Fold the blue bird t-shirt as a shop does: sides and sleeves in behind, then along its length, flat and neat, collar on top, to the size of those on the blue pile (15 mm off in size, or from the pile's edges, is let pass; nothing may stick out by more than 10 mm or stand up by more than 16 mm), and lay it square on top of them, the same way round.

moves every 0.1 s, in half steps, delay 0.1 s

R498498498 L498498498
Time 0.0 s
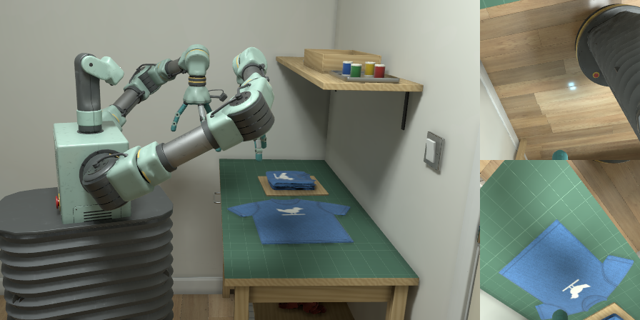C516 R506585580500600500460500592142t500418647i571541647m429541647e505547513 L463587651500600500540500408142t500582647i571459647m429459647e411552692

B501503498
B503511493
B506523486
B510535478
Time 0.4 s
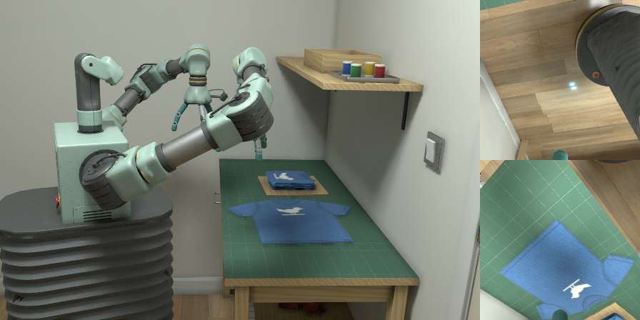C516 R506585580500600501462499592142t500418647i571541647m429541647e504547515 L464587652499600500538500408142t500582647i571459647m429459647e413552696

B513546472
B516554466
B518561462
B519565459
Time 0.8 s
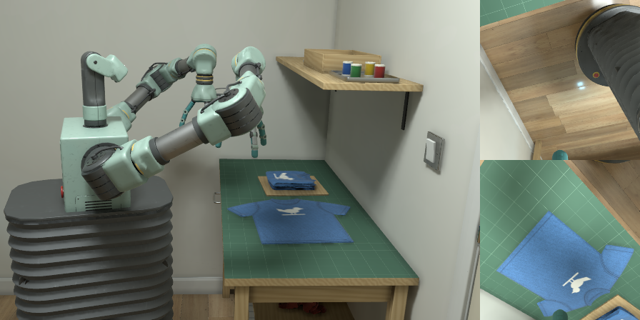C516 R505585594500600500470500596142t500418647i571541647m429541647e497547527 L469588669500600500530500405142t500582647i571459647m429459647e422552715

B520566459
B520566459
B519564460
B517559462
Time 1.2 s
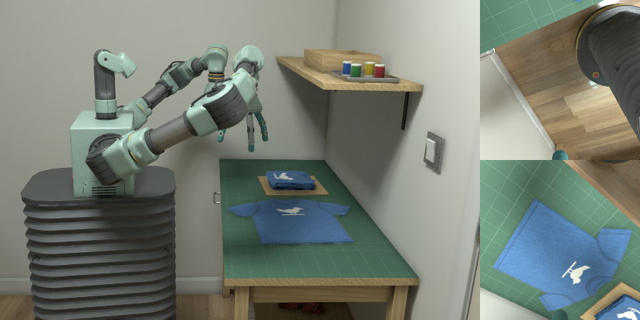C516 R505585610500600500483500599142t500418647i571541647m429541647e489547543 L480588690499600500517500401142t500582647i571459647m429459647e438552739

B515552467
B513543473
B509533479
B506522486
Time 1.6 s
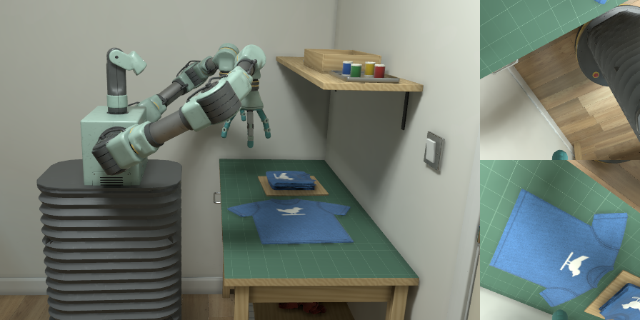C516 R507585619500600500490500599142t500418647i571541647m429541647e485547554 L487588700499600499510500401142t500582647i571459647m429459647e450552753

B503511494
hold
hold
hold
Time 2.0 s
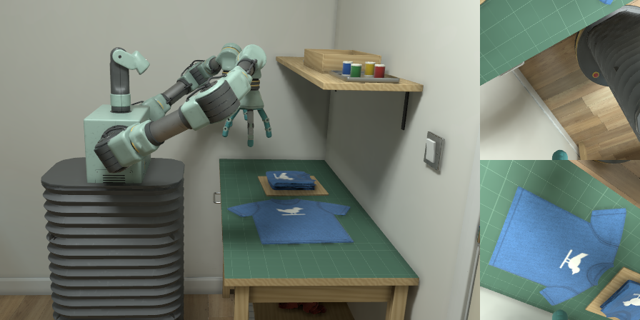C516 R507585619500600500491500600142t500418647i571541647m429541647e485547556 L488587700500600500509500400142t500582647i571459647m429459647e452552756

hold
hold
R501498504503498496500
R503498506507494491500
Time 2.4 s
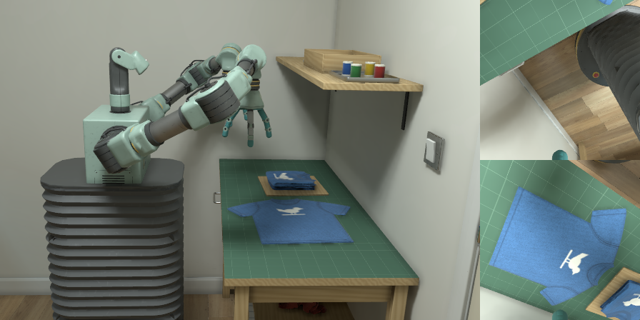C516 R507585620501600501490499600142t500418647i571541647m429541647e485547556 L488588701499600500509500400142t500582647i571459647m429459647e451552756

R507500511514490484500 L497496495
R510502517519486478500
R513502522522484475500
R515502524524484473500
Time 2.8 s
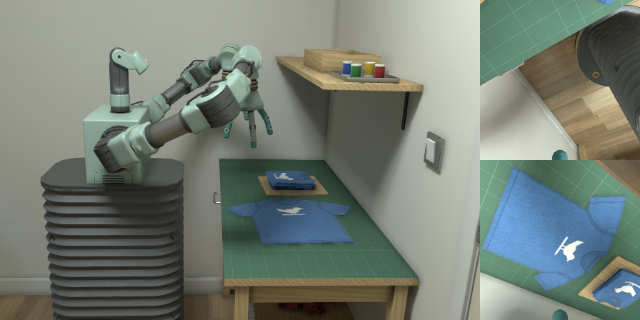C516 R509586623511599510483492598142t500418647i571541647m429541647e486551553 L488587701499600500509500400142t500582647i571459647m429459647e452552756

R517502525524484471500
R515502526524484471500
R517502525524482471500
R515502526524482473500
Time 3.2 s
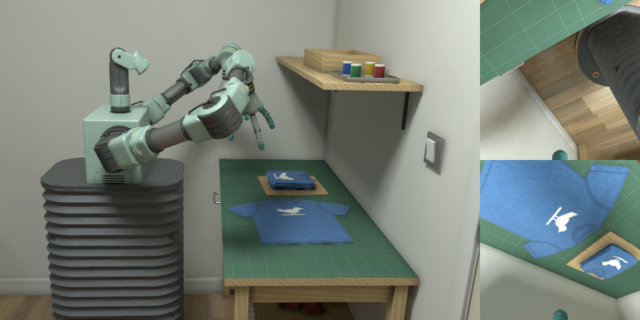C516 R513586629527592528470481593142t500418647i571541647m429541647e488558549 L488587701499600500509500400142t500582647i571459647m429459647e452552756

R517502525524482473500
R515502524524484475500
R511500520519486478500
R508500513514490484500
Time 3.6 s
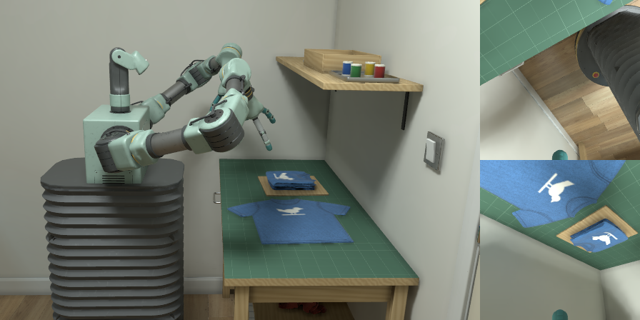C516 R516587633535584541459475588142t500418647i571541647m429541647e489565546 L488587701499600500509500400142t500582647i571459647m429459647e452552756

R503498506
R499498504505498495500
hold
hold
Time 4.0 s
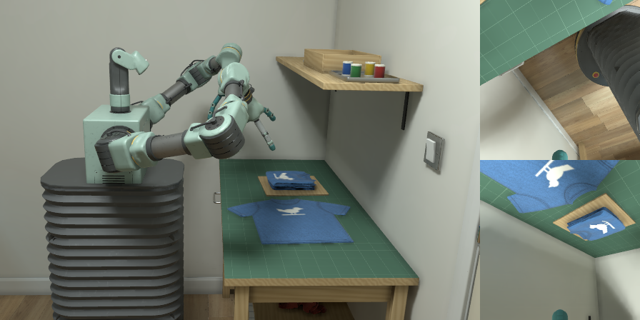C516 R517586634538581545456474586142t500418647i571541647m429541647e489568545 L488587701499600500509500400142t500582647i571459647m429459647e452552756

R498498498
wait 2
R496498497
hold
R496496497
hold
R498496498
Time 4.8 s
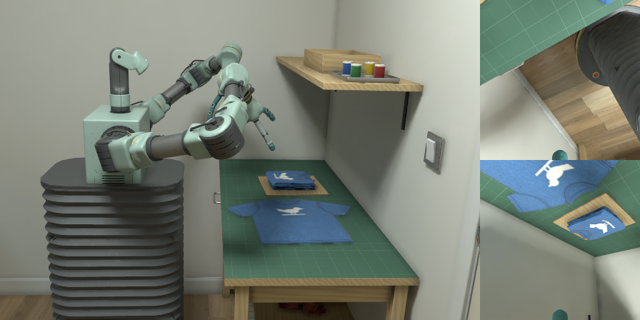C516 R516586634538581545456474586142t500418647i571541647m429541647e489568544 L488587701499600500509500400142t500582647i571459647m429459647e452552756

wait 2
R499502496500496500500t500508500i493496500m507496500 L500502498500498500500t500492500i493504500m507504500
R501506494498494500500t500512500i490494500m510494500 L503506496500496500500t500488500i489506500m511506500
R503512490496488499500t500511500i490494500m510494500 L506512497500494500500t500489500i490506500m510506500
R504518488494484499500t500509499i491495499m509495499 L509516495500490500500t500491500i491505500m509505500
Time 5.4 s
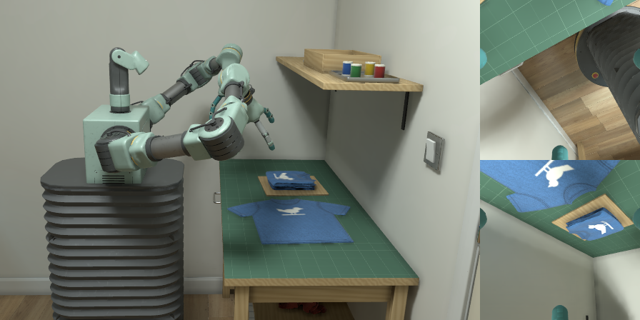C516 R517587633537581545453475584126t500429647i561535647m439535647e489569543 L488589700499600500511500401126t500571647i561465647m439465647e452553756

R506524485492480499500t500506500i491495500m509495500 L511522493500488500500t500494500i490506500m510506500
R506528483490478499500t500505500i491495500m510495500 L513528492500486500500t500495500i490506500m510506500
R509532479488474498500t500505500i490494500m510494500 L517532492500484500500t500495500i491505500m509505500
R509536475488470496500t500507500i490494500m510494500 L521536493500482498500t500493500i490506500m510506500
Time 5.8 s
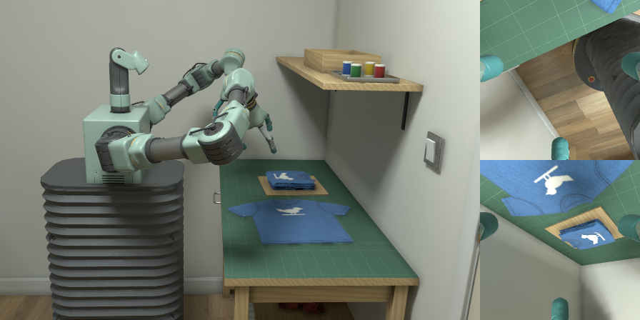C516 R518592630532583545442479579105t500436647i551529647m450529647e488571541 L491593699499600500519500402104t500564647i550471647m450471647e455556755

R512540473486466496500t500508500i490494500m510494500 L523540491500478498500t500492500i490506500m510506500
R514544474486464496500t500508500i490494500m510494500 L523542491500476500500t500492500i490506500m510506500
R514542474484462498500t500508500i490494500m510494500 L524544489500476500500t500492500i490506500m510506500
R514544472484462498500t500508500i490494500m510494500 L525544491500476500500t500492500i490506500m510506500
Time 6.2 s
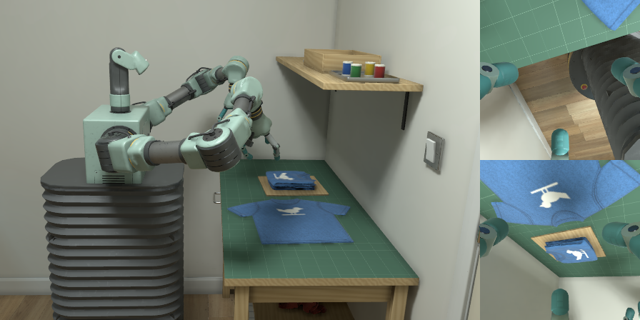C516 R521600626524587544427487567080t500446647i539522647m461522647e487575538 L496601698499600500532500405080t500554647i539478647m461478647e459561755

R514544474484462498500t500509500i489494500m511494500 L525546491500478498500t500491500i489506500m511506500
R514546474486462496500t500511500i489494500m511494500 L525544491500478500500t500490500i489506500m511506500
R514544474486462496500t500512500i495497500m505497500 L524544489500478500500t500488500i495503500m505503500
R512544471484462496500t500512500i495497500m505497500 L524544489500476500500t500488500i495503500m505503500
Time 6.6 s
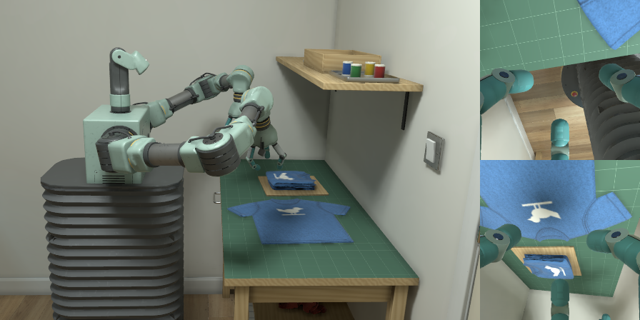C516 R523608621516590541413493549054t500458647i528516647m473516647e487578536 L500609697499600500544500410055t500542647i528484647m472484647e462566753

R512544471484462496500t500512500 L524544489500476498500t500487500
R512546471484462496500t500503499i493496498m507496498 L525544491500476498500t500497499i494504498m506504498
R514544474484462496500t500510497i485491494m515491494 L525544491500478500500t500490496i485509494m515509494
R514544474484464496500t500503499i497498499m503498499 L525544491500478500500t500497499i497502499m503502499
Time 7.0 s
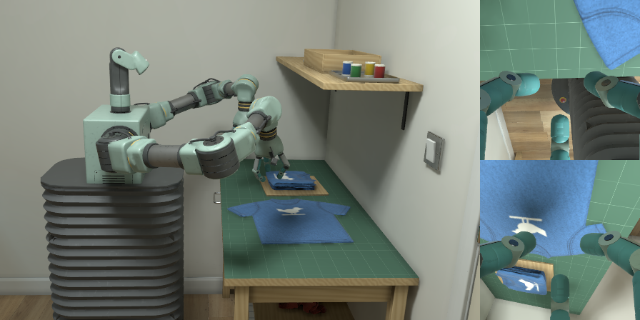C516 R526617616509593535404499528037t500468646i521512645m480512645e487579536 L505617695500600500557500418038t500532646i521488645m479488645e466571752

R513544476484464498500t500509498i493496497m507496497 L525544491500478500500t500490498i493504497m507504497
R512544473484462498500t500499502i508505503m492505503 L525546491500476498500t500501502i508495503m492495503
R512544473484462498500 L525544491500476498500
R512544473486462496500 L523544491500476498500
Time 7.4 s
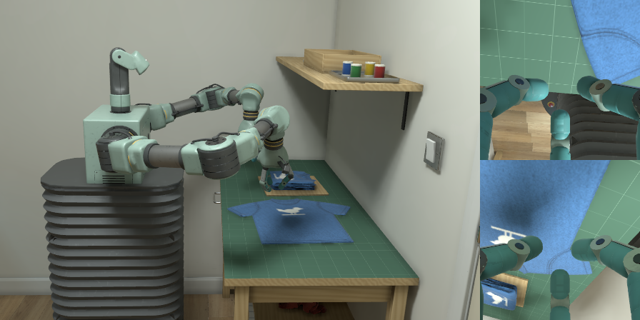C516 R528625612503596528400502506035t500472646i521512645m479512645e488579537 L510625693500600500567500426035t500527646i521488646m479488646e469577750

R514544474486462496500m496502501 L523544491500478500500
R514546474484462496500 L525544491500478500500
R513544476484462496500 L526544489500478500500
R511544475484462496500 L525544491500476498500
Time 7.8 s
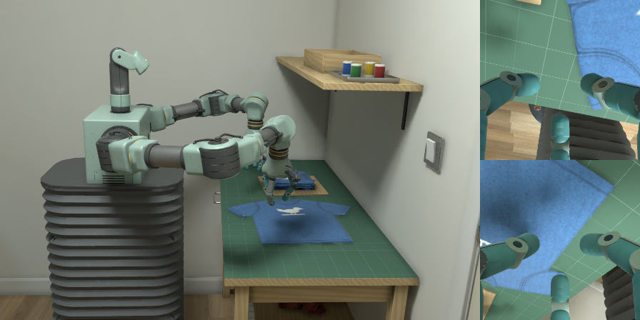C516 R531633607500598520401503483041t500471647i524514646m475514646e489580539 L515633692499600500577501436041t500529647i525486647m475486647e472582747

R511544475484462496500 L525544491500476498500
R512544473484464496500 L523544491500476500500
R511542475486464496500 L523542491500478500500
R511540475486466496500 L521542491500480500500e517542482
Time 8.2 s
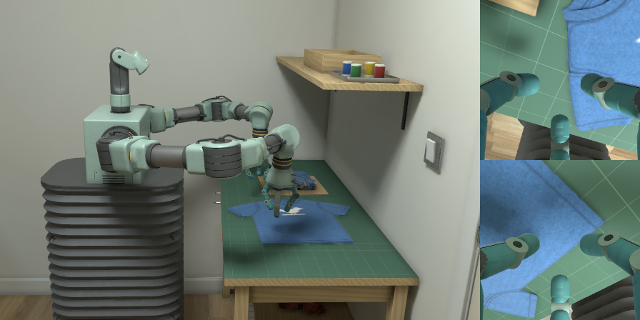C516 R533641602499599511408503462041t500471647i524514646m475514646e490581541 L519641690499600500585501447041t500529647i525486647m475486647e475588744

R511538479488468496500 L521536493500482498500
R509532481488472496500 L517532492500484498500
R506528485490478499500 L515526494500486498500
R504522486490482499500 L513522496500488500500
